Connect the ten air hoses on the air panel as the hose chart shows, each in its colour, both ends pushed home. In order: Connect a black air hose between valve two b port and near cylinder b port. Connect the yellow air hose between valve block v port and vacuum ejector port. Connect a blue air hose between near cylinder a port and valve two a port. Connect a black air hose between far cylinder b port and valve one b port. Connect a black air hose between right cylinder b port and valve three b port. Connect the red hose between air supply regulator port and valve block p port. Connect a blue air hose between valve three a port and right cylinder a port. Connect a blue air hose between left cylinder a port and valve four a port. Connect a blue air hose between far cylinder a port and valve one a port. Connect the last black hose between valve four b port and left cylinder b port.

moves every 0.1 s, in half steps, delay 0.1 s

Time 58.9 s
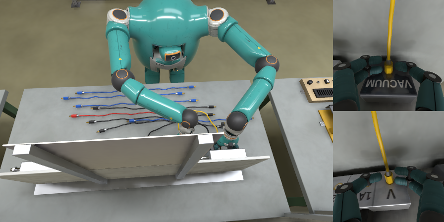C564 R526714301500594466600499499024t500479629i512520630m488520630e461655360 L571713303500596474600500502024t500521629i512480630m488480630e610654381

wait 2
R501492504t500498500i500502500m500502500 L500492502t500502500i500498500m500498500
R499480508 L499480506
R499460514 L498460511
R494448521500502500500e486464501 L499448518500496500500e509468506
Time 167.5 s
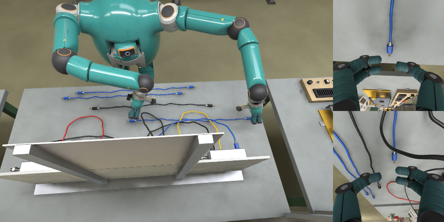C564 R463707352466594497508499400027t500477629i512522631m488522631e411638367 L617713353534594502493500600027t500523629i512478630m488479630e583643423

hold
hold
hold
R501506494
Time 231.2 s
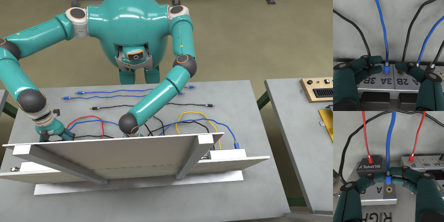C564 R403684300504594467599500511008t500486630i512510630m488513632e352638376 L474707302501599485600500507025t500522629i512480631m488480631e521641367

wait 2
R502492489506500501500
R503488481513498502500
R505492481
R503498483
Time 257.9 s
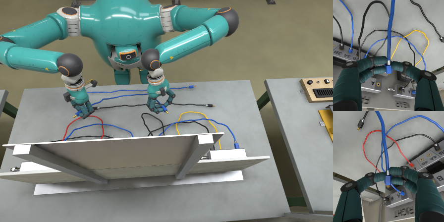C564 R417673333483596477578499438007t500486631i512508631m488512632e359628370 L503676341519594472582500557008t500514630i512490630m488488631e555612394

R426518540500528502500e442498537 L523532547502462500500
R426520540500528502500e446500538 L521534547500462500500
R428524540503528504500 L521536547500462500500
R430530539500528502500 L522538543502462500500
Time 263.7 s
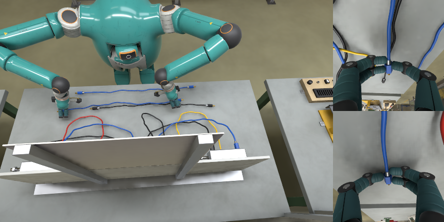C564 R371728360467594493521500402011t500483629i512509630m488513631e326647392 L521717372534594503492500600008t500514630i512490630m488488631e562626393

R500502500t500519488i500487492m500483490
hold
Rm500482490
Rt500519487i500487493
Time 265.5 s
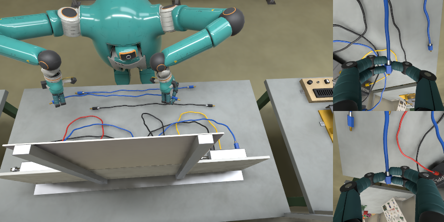C564 R384688353473594481555499416008t500485630i512509630m488513632e329632393 L514693362528595487546498589008t500514630i512490630m488488631e562616399

R574448462500470500500 L479454463500536502500
R587460455500470498500 L477458462500536502500
R593472454500470498500 L476460460502536502500
R595480454498470498500 L474462458502536502500
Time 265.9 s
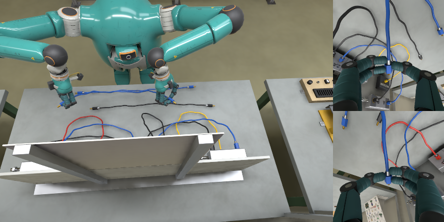C564 R401677344479595475572498431008t500485630i512509630m488513632e340629383 L509683354522596481569498573008t500514630i512490630m488488631e560613399

R595482452498470498500e574492452 L474466456500536502500
R595482452498470498500t500516490i500489493m500484491e576492458 L473468454500534502500
R595482452498470498500e575492464 L476468456500534502500
R595488452498470498500t500518488i500487492m500482489 L476472458502532502500
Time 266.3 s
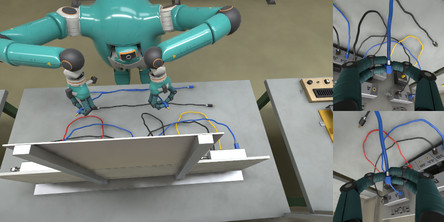C564 R422673334485595471586497449008t500485630i512509630m488513632e356627371 L503675344516596477586498552008t500514630i512490630m488488631e557612396

R590506449498468498500t500516489i500489493m500484490 L474474458502532502500
R582526446498466498500t500518488i500487492m500482490 L474476456500534502500e481498485
R564554448500466498500t500520486i500486491m500481488 L474480456500532502500e479496486
R548576450498466498500m500480488 L476484460500530502500
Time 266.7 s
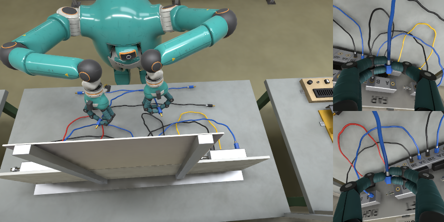C564 R441676323494594468596497471008t500485630i512508630m488513632e372629364 L497669335508597476596499529008t500514630i512490630m488488631e553612393

R534594453498466498500i500485491 L480496467500524502500
R525598457498468498500 L485502472500518502500
R519600458498472498500i500485490 L489502472500516502500
R517596460498476498500 L491504471500514500500
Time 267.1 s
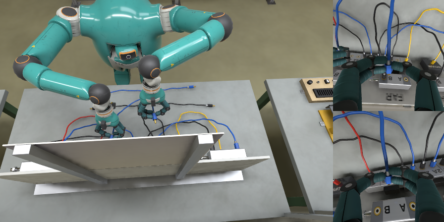C564 R449696313502594467600496496008t500485630i512508631m488513632e378640361 L493668327503597476599500512008t500514630i512490630m488488631e549613389

R512582463500482498500e511544494 L494508467500512500500
R506566468500488498500e511532496 L497510464498512500500
R504544477 L499508472498508500500
R502524487i500486491m500481489 L501504482500504500500
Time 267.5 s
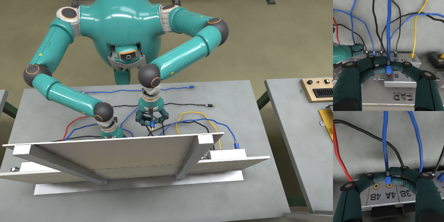C564 R451712305507594468600495508008t500485630i512508631m488513632e381650359 L492670320501597475600500503008t500514630i512490630m488488631e546616386

R501510494t500516490i500489493m500484491 L501502492
R500506498 L499502496
hold
hold
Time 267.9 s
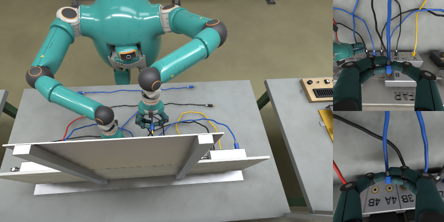C564 R452715304508594467600495508008t500485630i512508631m488513632e382653359 L492670318500597475600500502008t500514630i512490630m488488631e545617384

hold
R500500500
R500500500500498500500
hold
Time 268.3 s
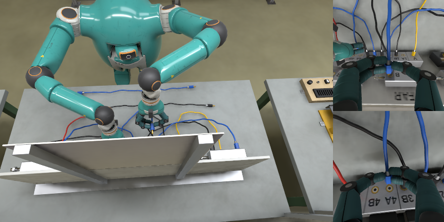C564 R452715304508594467600495508008t500485630i512508631m488513632e382653359 L492670318500597475600500502008t500514630i512490630m488488631e545617384

R500500500500500500500
hold
hold
R501494492504500501500
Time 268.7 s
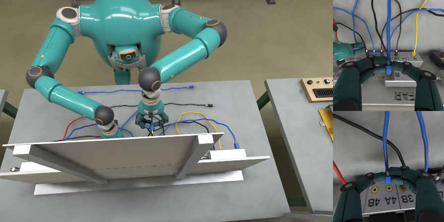C564 R452715304508594467600495508008t500485630i512508631m488513632e381653359 L492670318500597475600500502008t500514630i512490630m488488631e545617384

R503490485506502501500
R503492483
R501498484
R501504484
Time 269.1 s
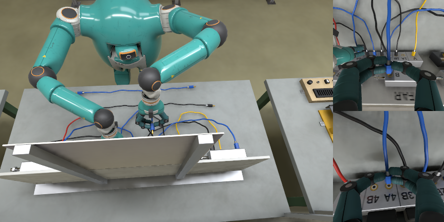C564 R452714301507595470600495507008t500485630i512508631m488513632e384652358 L492670318500597475600500502008t500514630i512490630m488488631e545617384

R501508482
R501506484
R502500489
R500500490t500518488i500488492m500483490
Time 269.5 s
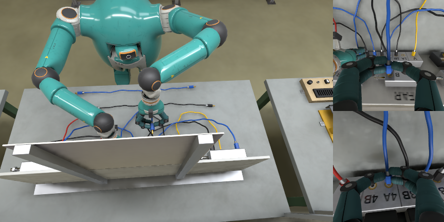C564 R452714298507595470600495507008t500485630i512508631m488513632e387654358 L492670318500597475600500502008t500514630i512490630m488488631e545617384

R500500490t500519487i500487491m500481489
Rt500521485i500485490m500480488
hold
hold
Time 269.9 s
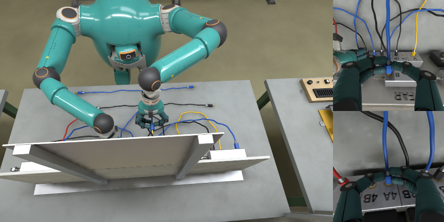C564 R452714297507595470600495507008t500485630i512508631m488513632e387654358 L492670318500597475600500502008t500514630i512490630m488488631e545617384

hold
R501500492
R502500487
R501500484
R500500480
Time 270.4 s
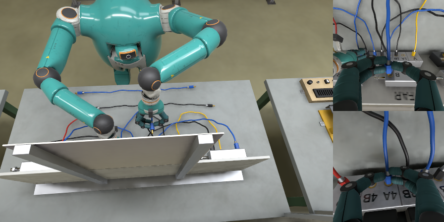C564 R452714297507595470600495507008t500485630i512508631m488513632e388654358 L492670319500597475600500502008t500514630i512490630m488488631e545617384

R502500475
R501500473
hold
R501500482
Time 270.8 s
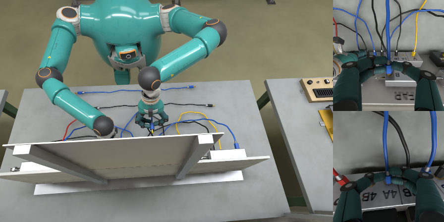C564 R453714295507595471600495507008t500485630i512508631m488513632e390654358 L492670319500597475600500502008t500514630i512490630m488488631e545617384

hold
hold
R501500492
R498500502
R499500504
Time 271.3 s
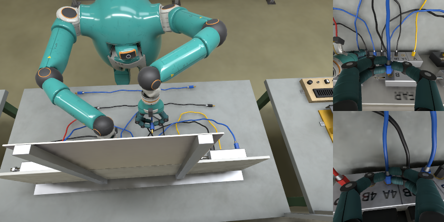C564 R453714295507595470600495507008t500485630i512508631m488513632e389654358 L492670319500597475600500502008t500514630i512490630m488488631e545617384

hold
Rt500518488i500487492m500482489
Ri500488492
Rt500519486i500486491m500481488
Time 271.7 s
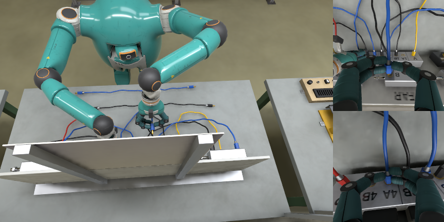C564 R452714295507595470600495507008t500486630i512508631m488513633e388654358 L492670318500597475600500502008t500514630i512490630m488488631e545617384

Rt500521485i500485490m500479487
Rm500480487
Rt500515489i500491493m500486490
Rt500503496i500502498m500497496
Rt500495499i500510500m500506498
Rt500493499i500511500m500507498
Rt500493501i500511501m500507499
Rt500497501i500509501m500503500
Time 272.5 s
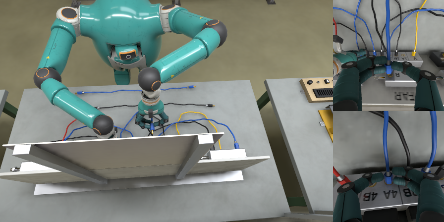C564 R452714296507595470600495507019t500481629i512517630m488518630e388654358 L492670318500597475600500502008t500514630i512490630m488488631e545617384

Ri500504500
R500500500t500501500i500501501
R501492504
R499480506i500499501
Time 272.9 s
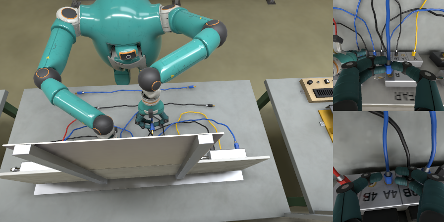C564 R452714296507595470600495507024t500479630i512521630m488520630e388654358 L492670318500597475600500502008t500514630i512490630m488488631e545617384

R496458513
R494440523i500498500
R490428543500506500500e471452505 L492498499
R483424562500512502500e461446509 L479498496
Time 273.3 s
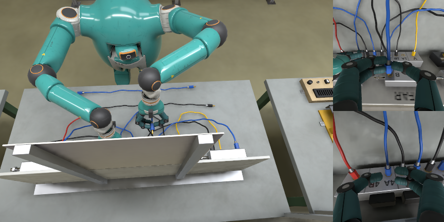C564 R452704300507595470600495507023t500480630i512520631m488520630e385650358 L492670318500597475600500502008t500514630i512490630m488488631e545617384

R479426575501516504500e458448514 L460488493
R474432580501518504500e460452516 L443484490
R465442584498520502500 L426498487
R453462584499520504500 L414524485e429508468
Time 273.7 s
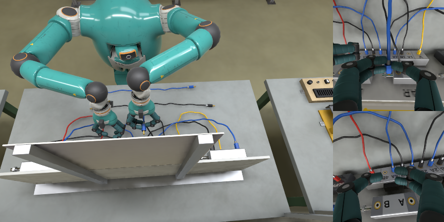C564 R446688316501595468600497495023t500480630i512519631m488520630e377638361 L482668316500597475600500502008t500514630i512490630m488488631e538616381

R436496573501520504500 L411542480e425518469
R425524557501520504500 L418550476500502502500e427528469
R428540540501518504500 L441550466e438532475
R442532525500514502500 L466534460
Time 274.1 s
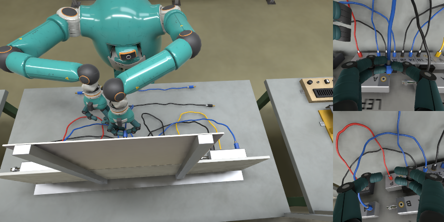C564 R432689330494594466598499480023t500480630i512519631m488520630e364635365 L464677312500597476600500501008t500514630i512490630m488488631e522620374

R460526516500510502500 L486522466
R475516507500506502500 L496510478
R488508502 L500504488
L501502494
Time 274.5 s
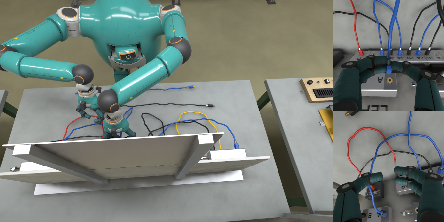C564 R424693333491594467596500474023t500480630i512519631m488520630e356637369 L461681305500597476600501501008t500514630i512490630m488488631e514625372

hold
hold
hold
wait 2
L502496487
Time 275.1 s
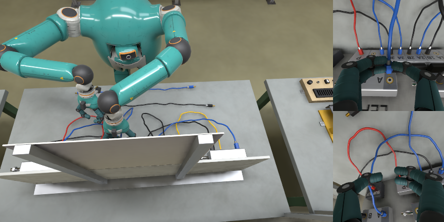C564 R424693333491594467597500474023t500480630i512519631m488520630e356637369 L461681304499597476600501501008t500514630i512490630m488488631e513625371

L506492477
L504496477
L503500481
L501506484498500498500
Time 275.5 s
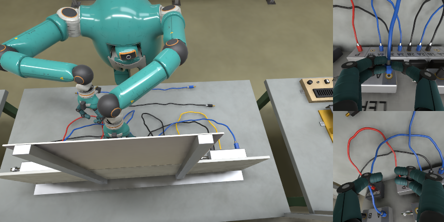C564 R424693333491594467597500474023t500480630i512519631m488520630e356637369 L462681300499597476600501501008t500514630i512490630m488488631e511627371

L501510482
L501508484
L500500488
L500498490t500485490i500511494m500515492
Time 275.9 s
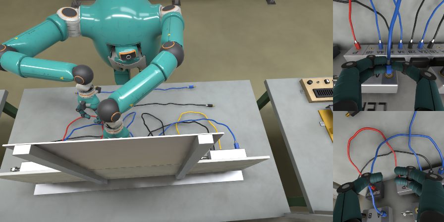C564 R424693333491594467597500474023t500480630i512519631m488520630e356637369 L462682297500597475600500501008t500514630i512490630m488488631e508629370

L502498489t500483488i500513493m500516491
Lt500481487i500514492m500517490
Lt500480485i500515491m500518488
Lm500518489
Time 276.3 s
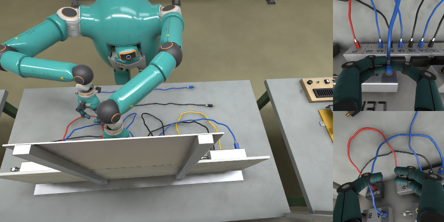C564 R424693333491594467597500474023t500480630i512519631m488520630e356637369 L462682296500597475600500501007t500514630i512490630m488488632e506630370

hold
hold
L501500492
L500500488
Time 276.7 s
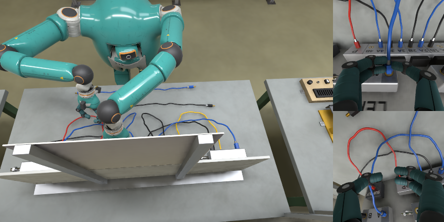C564 R424693333491594467597500474023t500480630i512519631m488520630e356637369 L462682296500597475600500501007t500514630i512490630m488488632e506630370

L501498484
L503498481
L502500477
L503500475
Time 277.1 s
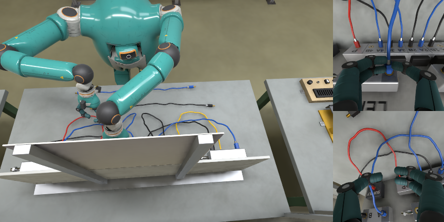C564 R424693334491594467597500474023t500480630i512519631m488520630e356637369 L462682295500597476600500501007t500514630i512490630m488488631e504631370

L503500481
hold
hold
L501500492
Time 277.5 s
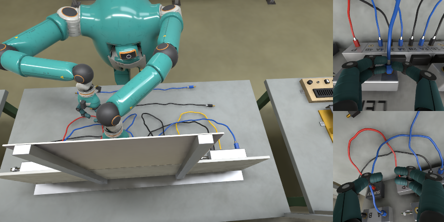C564 R424693334491594467597500474023t500480630i512519631m488520630e356637369 L462682294500597476600500500007t500514630i512490630m488488631e502632370

L500500502
L501500504
hold
Lt500482487i500513492m500517490
